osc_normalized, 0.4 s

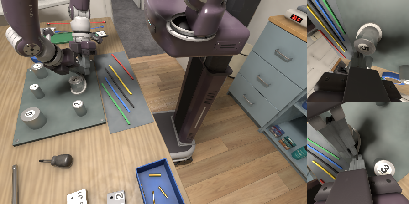R 410 9 855, 7 50 -86, 87 -45 -19, 4. L 420 41 891, -31 -47 -83, 95 -14 -28, 4. Base. Camera 238 586 1317, -15 -63 -76, -99 16 6

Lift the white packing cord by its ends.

[-0.009, 0.055, 0.004, 0.053, 0.165, -0.226, 1.00, 0.089, -0.008, -0.013, 0.139, 0.190, 0.406, 1.00, 0.000, 0.000, 0.000]
